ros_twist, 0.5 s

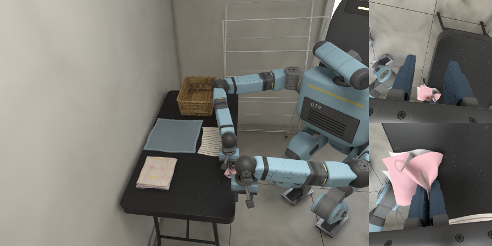R 633 -182 780, 0 0 -100, 71 -71 0, 4. L 788 70 911, 0 0 -100, 71 -70 0, 41. Camera 1288 515 1783, -41 -69 -60, -82 57 -9

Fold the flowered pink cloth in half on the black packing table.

right_twist: {linear: {x: 0.103, y: -0.102, z: -0.003}, angular: {x: 0.00, y: 0.01, z: 0.00}}
right_gripper: {position: 0.030}
left_twist: {linear: {x: 0.000, y: 0.000, z: 0.000}, angular: {x: 0.00, y: 0.00, z: 0.00}}
left_gripper: {position: 0.041}
